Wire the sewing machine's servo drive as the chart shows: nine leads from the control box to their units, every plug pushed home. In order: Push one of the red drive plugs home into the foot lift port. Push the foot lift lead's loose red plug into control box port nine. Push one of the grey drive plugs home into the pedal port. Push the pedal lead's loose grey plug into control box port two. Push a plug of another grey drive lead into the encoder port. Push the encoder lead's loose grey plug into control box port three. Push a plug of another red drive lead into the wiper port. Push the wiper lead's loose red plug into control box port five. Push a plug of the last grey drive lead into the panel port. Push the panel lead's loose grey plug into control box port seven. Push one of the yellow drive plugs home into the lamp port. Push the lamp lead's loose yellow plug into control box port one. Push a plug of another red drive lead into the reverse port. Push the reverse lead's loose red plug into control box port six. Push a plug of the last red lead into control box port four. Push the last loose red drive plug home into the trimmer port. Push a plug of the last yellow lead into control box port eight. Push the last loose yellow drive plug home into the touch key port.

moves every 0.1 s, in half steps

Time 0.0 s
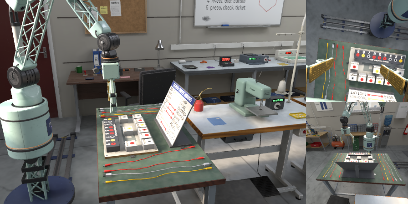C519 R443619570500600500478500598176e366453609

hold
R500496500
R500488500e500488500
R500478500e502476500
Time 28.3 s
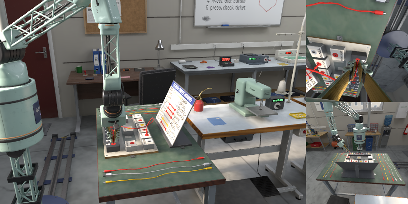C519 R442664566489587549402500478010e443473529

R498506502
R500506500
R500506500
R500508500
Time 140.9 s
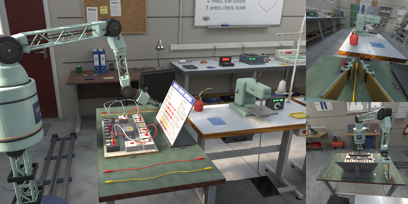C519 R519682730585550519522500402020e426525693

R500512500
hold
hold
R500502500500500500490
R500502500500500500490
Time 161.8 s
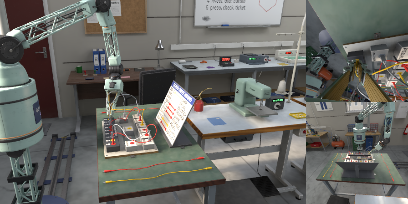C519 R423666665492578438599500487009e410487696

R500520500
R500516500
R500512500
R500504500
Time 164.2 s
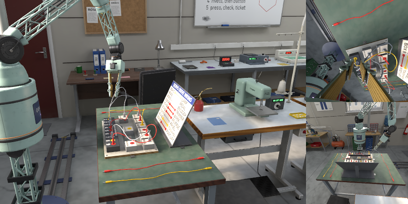C519 R429636683496589455597493477027e398454684

R557476446531520486500
R568494428529520488500
R575500419525520488500
R573498417523520487500
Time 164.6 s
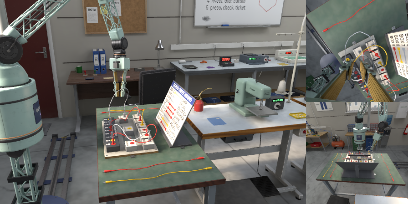C519 R440633672499596473593491463027e406442662

R575500417521518487500
R577500415519516487500
R577502417517516487500
R575502417517516485500
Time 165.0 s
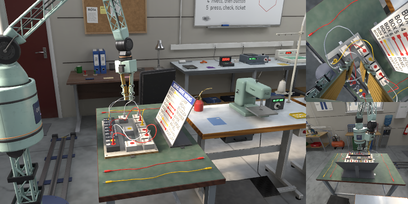C519 R459633652506599491585490448027e416438641

R575502415517516485500
R575500415515518483500
R577502415515518483500
R577502417517518483500
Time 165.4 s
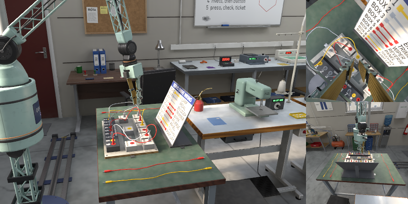C519 R473634634516599502576489436025e425439621

R583498415517518483500
R587498415517518483500
R585500413515518481500
R583504411515518479500
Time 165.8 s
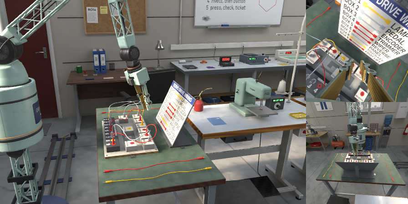C519 R490636616528595512565490425027e432442601

R581506411517520479500
R577512411517520479500
R575516411515518477500
R573516413514516475500
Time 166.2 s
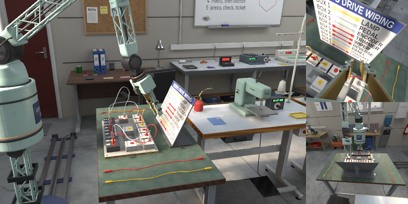C519 R506638597543588518553492416027e439449582

R571520415515518477500
R573524415515516477500
R575530419514516475500
R575534421513516475500
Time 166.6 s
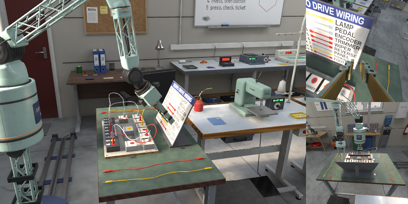C519 R521643579558578522542495409027e446462564

R576540425513514475500
R576546429513514475500
R576552431511512475500
R574558439511512475500
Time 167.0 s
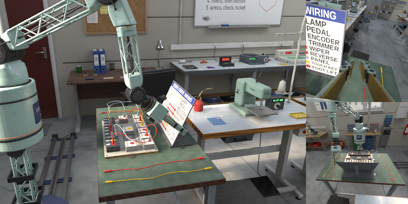C519 R537652563571566523533498406027e453481549

R575564445511512475500
R571572454507512478500
R564578464505510482500
R549572477503508486500
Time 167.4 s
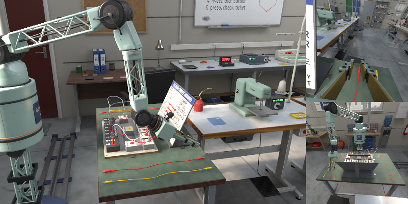C519 R553666552581554522526500403027e459506541

R531558490501506490500
R518538499
R508524504
R504512504
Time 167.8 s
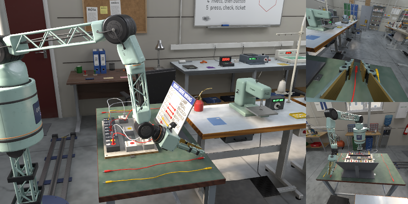C519 R557675551584550521524500403027e462518540

hold
hold
hold
hold
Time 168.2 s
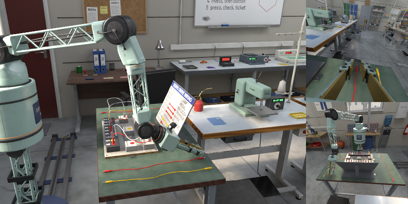C519 R557676551584550520524500403027e462518541

hold
R500502500500500500493
R502510498
R502520498
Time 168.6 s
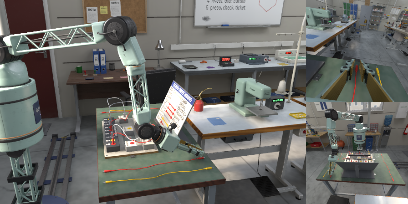C519 R558677551584550520524500403020e462519540

R500528498
R500528498
R500520498
R500512500
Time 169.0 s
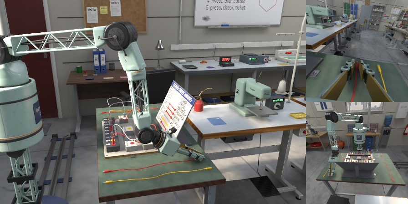C519 R558682550584550521524500403020e463524540

hold
hold
hold
R500502500500500500490
R500502500500500500490
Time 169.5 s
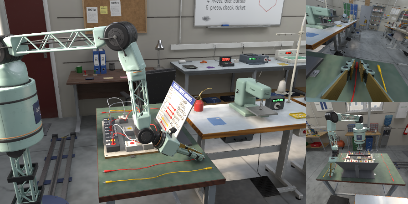C519 R558682550584550520524500403020e463525540

R500502500500500502490
R500502500500500502491
R500502500500500500494
R500502500500500500495
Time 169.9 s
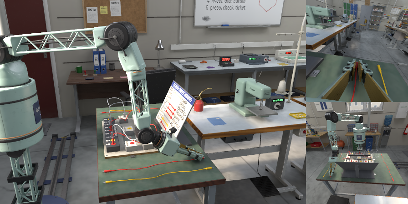C519 R558682551584550521524500403010e463525540

R500502500500500500495
hold
hold
hold
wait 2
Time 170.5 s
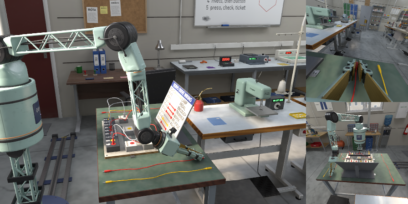C519 R558682551584550521524500403010e463525540

R498488500
R494470502498500502500
R482440507493494508500
R465420512487490515500
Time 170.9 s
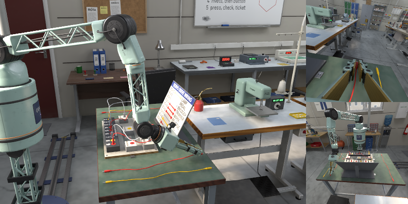C519 R555674551583552520526497403010e462517540

R447412517481484519500
R433416522477480523500
R425426523476480526500
R421430521476480528500
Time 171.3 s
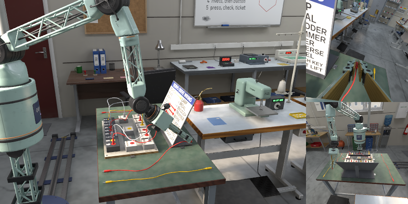C519 R540656555571567520539485409010e455488545

R421436521476480528500
R421442521476480528500
R421446523476480528500
R421448523476480530500
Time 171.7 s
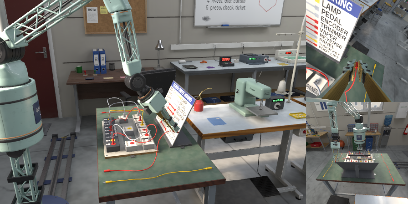C519 R523644560556581515554478419010e445464553

R421452523476480530500
R421456523474480528500
R421462525474480528500
R423466525474482528500
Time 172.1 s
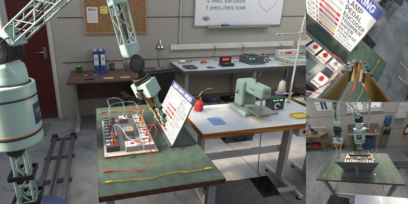C519 R507634564539592506569475432010e436447563

R423472525474482528500
R421480525474482528500
R422488527474480528500
R418500527474480528500
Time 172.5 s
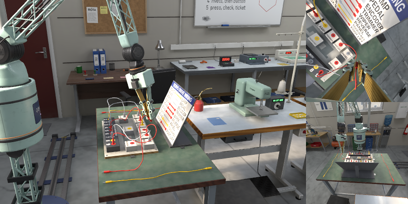C519 R491630569523597493582477448010e430438575

R427502526474480526500
R425512525474482526500
R431518524472482526500
R439524524471482524500
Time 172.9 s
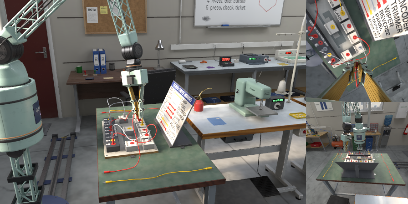C519 R476632574508597477592484464010e430438589

R449536521471480524500
R459548519471480524500
R475570514471482522500
R487588511473482520500
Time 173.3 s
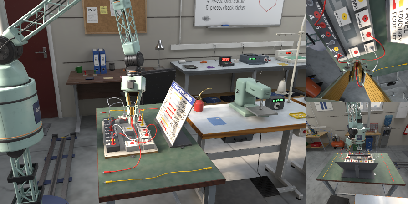C519 R469644578497591459598494479010e438451605

R494596506481486515500
R498588504487490511500
R498566502494494504500
R500544502498496500500
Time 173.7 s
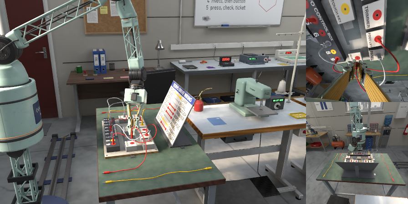C519 R469660578492586450599501486010e449472615

R500524500
R500514500
hold
R500502500
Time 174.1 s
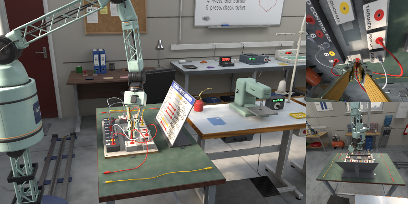C519 R468663578493587450599500486010e451475615

hold
hold
hold
R500506500
R502510498
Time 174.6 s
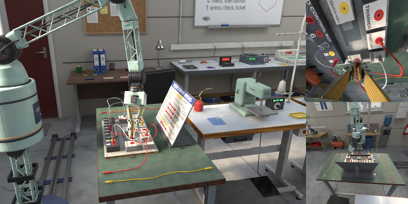C519 R468664578493587451599500486010e451475615

R502512498
R500508500
R500508502
R500508502
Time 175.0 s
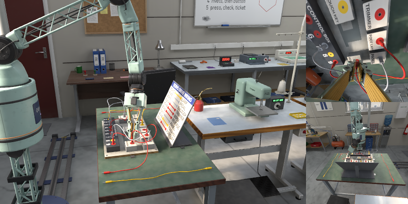C519 R468666578493586450599500486010e452477615

hold
hold
R500510500
R500516500
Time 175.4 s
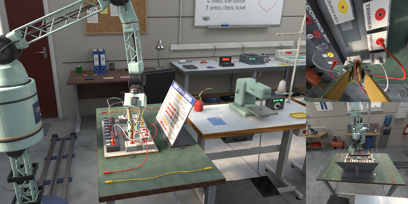C519 R468666578493586450599500486010e452478616

R500520500
R500522500
R500520500
hold
